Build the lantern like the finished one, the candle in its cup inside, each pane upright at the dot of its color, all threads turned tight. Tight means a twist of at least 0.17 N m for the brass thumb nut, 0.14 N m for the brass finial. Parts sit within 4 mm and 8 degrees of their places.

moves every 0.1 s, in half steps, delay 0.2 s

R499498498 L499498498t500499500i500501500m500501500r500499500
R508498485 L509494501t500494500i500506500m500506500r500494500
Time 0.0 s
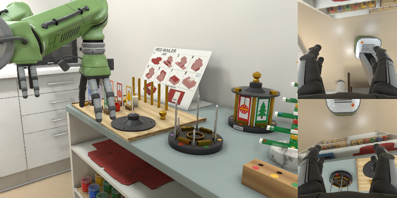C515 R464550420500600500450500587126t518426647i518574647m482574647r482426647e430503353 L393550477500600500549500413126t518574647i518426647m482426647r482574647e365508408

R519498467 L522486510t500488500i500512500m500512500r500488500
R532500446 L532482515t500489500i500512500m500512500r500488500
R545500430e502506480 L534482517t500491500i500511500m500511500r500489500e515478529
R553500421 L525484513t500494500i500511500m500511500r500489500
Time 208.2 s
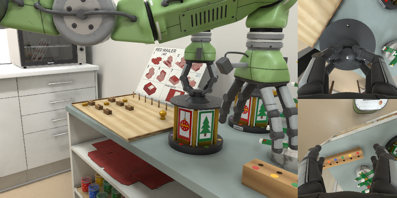C515 R550543365500600500466500594126t518426647i518574647m482574647r482426647e474492363 L539543445500600500597500474022t519519645i518481646m482481646r482519645e462491451

Li502534482m502531485r502468484
Li502534482m502531485r502468484
Li502534482m502531485r502468484
L499498503i502534482m502531485r502468484
Li502534482m502531485r502468484
L497502503i502534482m502531485r502468484
L496504501i502534482m502531485r502468484
L496506501i502534482m502531485r502468484
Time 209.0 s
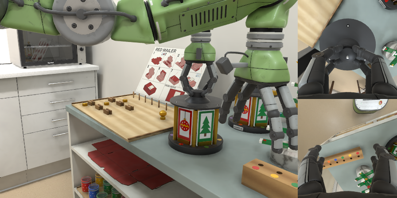C515 R550543365500600500466500594126t518426647i518574647m482574647r482426647e474492363 L539543446500600500597500474022t519519645i518481646m482481646r482519645e462491451

L496504501t498478490i502534482m502531485r502468484
L496500501i502534482m503531485r502468484
Li502534482m503531485r503468484
Li502534482m503531485r503468484
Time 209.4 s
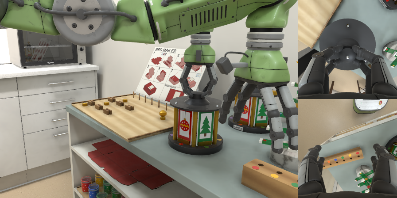C515 R550543365500600500466500594126t518426647i518574647m482574647r482426647e474492363 L539545446500600500597500474021t519519645i518481646m482481646r482519645e462492451

Li502534482m503531485r503468484
L496502501t499489496i501518493m501517494r501483494
Lt501500500i500501500m500501500r500499500e506508500
Lt500501500i500499500m500499500r500501500
Lt500501500i500499500m500499500r500501500
Lt499501500i500499500m500498500r500501500
Lt499502500i500498500m500498500r500502500
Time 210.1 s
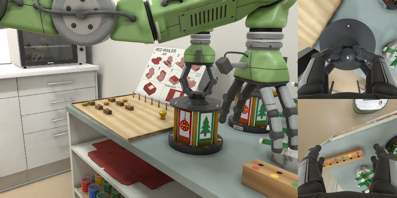C515 R550543365500600500466500594126t518426647i518574647m482574647r482426647e474492363 L538544446500600500597500474026t519521646i518480646m482480646r482522646e462493451

Lt499504500i500497500m500496500r500503500
Li500497500r500503500
hold
Li500498500m500498500r500501500
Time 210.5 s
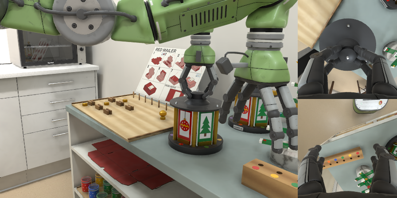C515 R550543365500600500466500594126t518426647i518574647m482574647r482426647e474492363 L538545446500600500597500474030t518523646i518477646m482477646r482524646e462493451

L498484501i500498500r500501500
L498464501t500501500i500498500
L494446506m500499500
L488438516
L480454536500498500500
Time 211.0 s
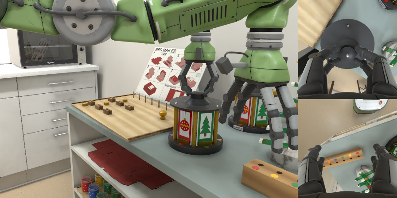C515 R550543365500600500466500594126t518426647i518574647m482574647r482426647e474492363 L538542446500600500597500474036t518526646i518474646m482474646r482526646e462491451

L466484559501494502500r500501500
L455510577501488502500
L449520587500480500500
L448522589500474500500
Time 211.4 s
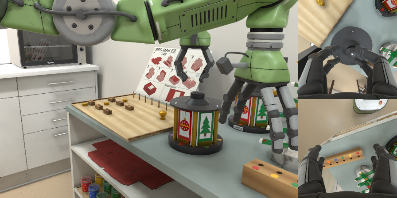C515 R550543365500600500466500594126t518426647i518574647m482574647r482426647e474492363 L534533453500600500597500476037t518526646i518474646m482473646r482526646e459488454

L447522587500468500500
L449524585501466502500
L451524584501464502500
L451522586503464501500
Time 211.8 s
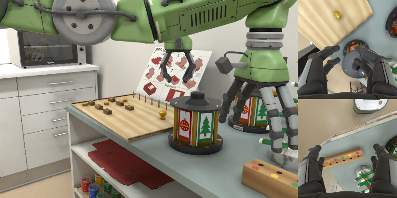C515 R550543365500600500466500594126t518426647i518574647m482574647r482426647e474492363 L524537472501600500600499495037t518526646i518474646m482473646r482527646e449493461

L451522586503464501500
L451522584500464500500
L450522582500466500500
L450522582502466499500
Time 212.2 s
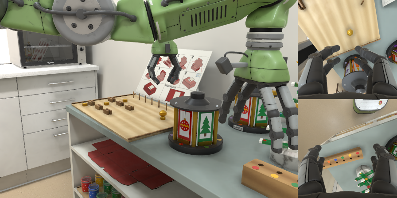C515 R550543365500600500466500594126t518426647i518574647m482574647r482426647e474492363 L513543491500600500597500522037t518526646i518474646m482473646r482527646e442496466

L451520584502464499500
L451520584501464502500
L451522584501464502500
L451522584502464499500
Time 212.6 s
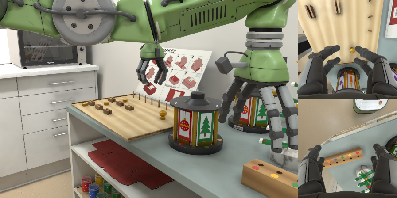C515 R550543365500600500466500594126t518426647i518574647m482574647r482426647e474492363 L503548509500600499588500547037t518526646i518474646m482473646r482527646e437498471

L451520584502464499500
L452520582503464501500
L452522582503464501500
L451522584502466499500
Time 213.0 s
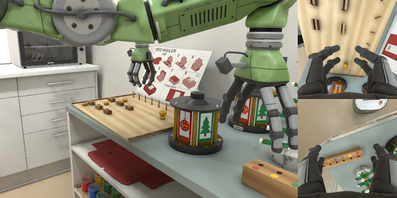C515 R550543365500600500466500594126t518426647i518574647m482574647r482426647e474492363 L492553528500600499572501570037t518526646i518474646m482473646r482527646e435499477

L449522587502468499500
L449522587502474499500
L449522587502480499500
L455528579502486499500
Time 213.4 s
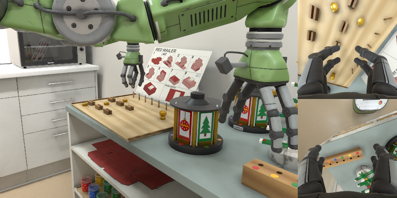C515 R550543365500600500466500594126t518426647i518574647m482574647r482426647e474492363 L482558547500600499551501586037t518526646i518474646m482473646r482527646e435500487

L464542561
L478548536503498501500
L491546513
L498532501
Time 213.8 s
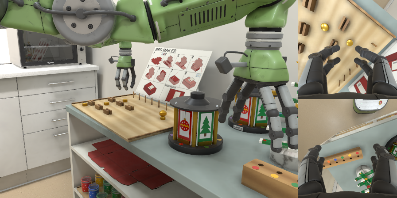C515 R550543365500600500466500594126t518426647i518574647m482574647r482426647e474492363 L472565564500600499541501591037t518526646i518474646m482473646r482527646e434499497

L499514496
hold
hold
hold
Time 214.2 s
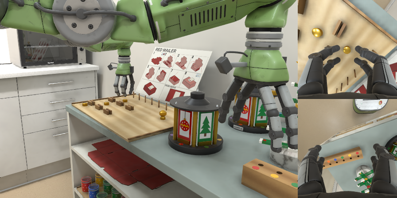C515 R550543365500600500466500594126t518426647i518574647m482574647r482426647e474492363 L471573566499600499541501591037t518526646i518474646m482473646r482527646e434501499

hold
hold
L503498495
hold
hold
